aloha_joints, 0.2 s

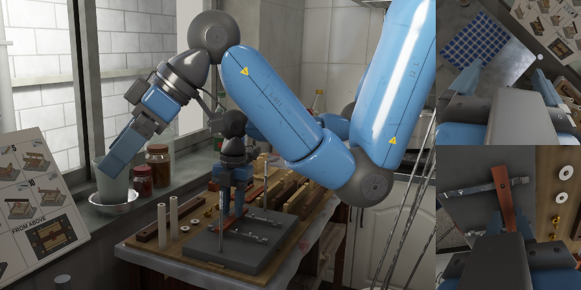R joints -32 18 78 0 -96 -56, 471 35 83, 0 0 -100, 100 -5 0, 27. L joints 31 8 131 -1 -99 0, 475 465 335, 55 34 -76, 53 -85 0, 94. Torso joints 800. Base. Camera 97 915 496, 41 -88 -24, -90 -43 1
[0.542, 0.136, 2.286, -0.012, -1.720, 0.002, 1.00, -0.555, 0.307, 1.359, 0.007, -1.667, -0.970, 0.29, 0.800, 0.000, 0.000, 0.000]

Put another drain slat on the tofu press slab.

[0.540, 0.136, 2.286, -0.015, -1.720, 0.003, 1.00, -0.513, 0.295, 1.442, 0.007, -1.740, -1.011, 0.29, 0.800, 0.000, 0.000, 0.000]
